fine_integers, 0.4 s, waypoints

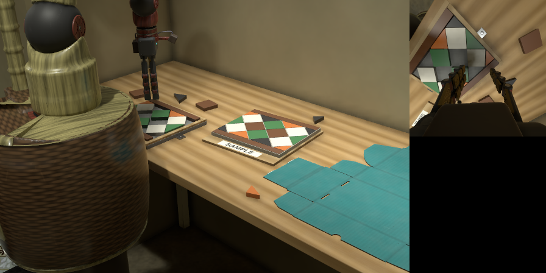R 399 335 83, 0 -1 -100, 51 86 0, 65. Base. Camera -281 -1201 709, 44 79 -43, 86 -51 -5
39908,33502,8268,8352,30242,-67,6515,0,0,0

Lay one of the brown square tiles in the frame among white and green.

42279,49557,6915,3111,31263,6,6522,0,-20,-1
